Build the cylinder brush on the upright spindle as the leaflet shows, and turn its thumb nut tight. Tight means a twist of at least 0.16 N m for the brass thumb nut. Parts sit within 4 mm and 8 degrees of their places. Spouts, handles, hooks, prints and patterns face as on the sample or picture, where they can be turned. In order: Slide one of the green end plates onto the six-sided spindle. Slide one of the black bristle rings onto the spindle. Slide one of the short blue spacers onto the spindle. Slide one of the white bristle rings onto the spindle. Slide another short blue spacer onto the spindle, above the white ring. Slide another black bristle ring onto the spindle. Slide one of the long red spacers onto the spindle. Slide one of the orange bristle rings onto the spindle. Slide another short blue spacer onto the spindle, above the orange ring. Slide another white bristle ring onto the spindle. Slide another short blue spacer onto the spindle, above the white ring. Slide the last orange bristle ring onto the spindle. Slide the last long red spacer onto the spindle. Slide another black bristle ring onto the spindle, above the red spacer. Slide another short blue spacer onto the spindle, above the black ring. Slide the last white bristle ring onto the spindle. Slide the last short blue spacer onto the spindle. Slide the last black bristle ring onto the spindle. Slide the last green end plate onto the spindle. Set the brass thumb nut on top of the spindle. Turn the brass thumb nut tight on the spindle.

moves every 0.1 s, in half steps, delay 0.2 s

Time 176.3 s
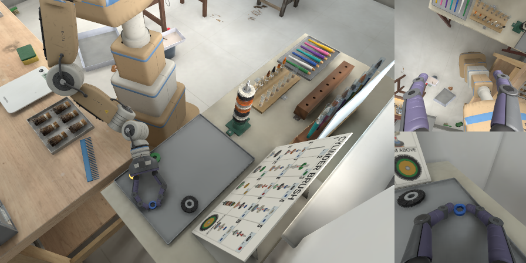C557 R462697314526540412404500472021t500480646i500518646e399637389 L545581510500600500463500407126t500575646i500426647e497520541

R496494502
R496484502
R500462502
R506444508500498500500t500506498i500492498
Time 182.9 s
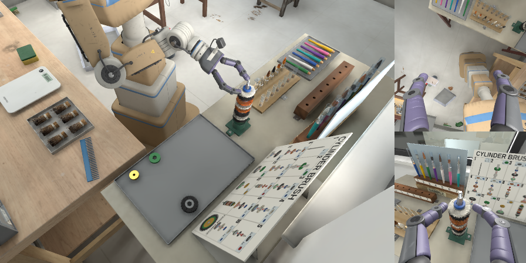C557 R528645394580541456452500412055t500464646i500535647e427641400 L545581510500600500463500407126t500575646i500426647e497520542

R449530434500510500500e426494457
R458540412500510500500e421476436
R460542406500510500500e425466434
R462542408500510500500e434462445
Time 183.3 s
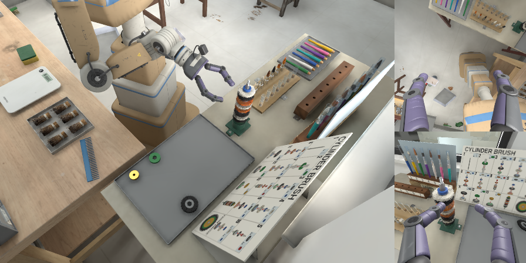C557 R516651383577541452447500415058t500462646i500537647e414640393 L545581510500600500463500407126t500575646i500426647e497520541

R464542412500510500500e444464455
R464544414500508500500e454468464
R464548412500508500500e461472472
R464548412500510500500e471476479
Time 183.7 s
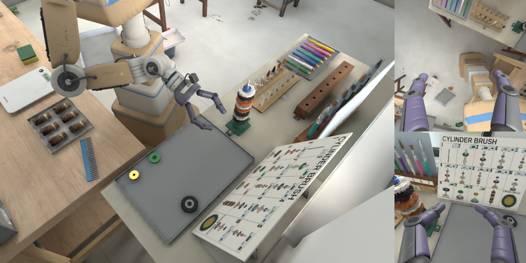C557 R509660364574541446441500419058t500462646i500537647e401633384 L545581510500600500463500407126t500575646i500426647e497520542

R464550414500510500500
R464550414500508500500
R464550414500508500500
R466552414500510500500
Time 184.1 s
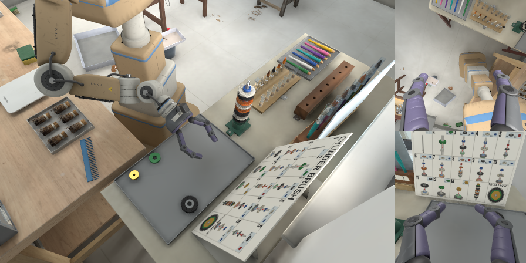C557 R502672345570541442436500423058t500462646i500537647e396629380 L545581510500600500463500407126t500575646i500426647e497520542

R466554416500510500500e514504501
R466552416500510500500e522504501
R468548422500508500500e528508503
R473540439500506500500
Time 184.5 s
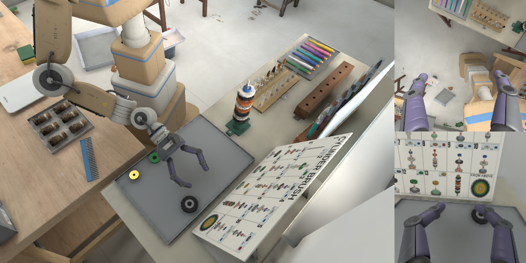C557 R495683326566540437431500427058t500462646i500537647e398629380 L545581510500600500463500407126t500575646i500426647e497520542

R480528455500506500500
R489514475
hold
R498496502
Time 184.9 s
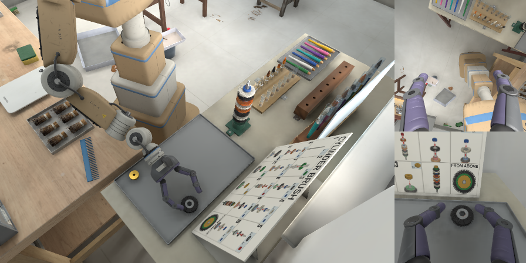C557 R491691315564541435429501430058t500462646i500537647e403631382 L545581510500600500463500407126t500575646i500426647e497520542

hold
R498498502
R498510502
R498524502
R498528502
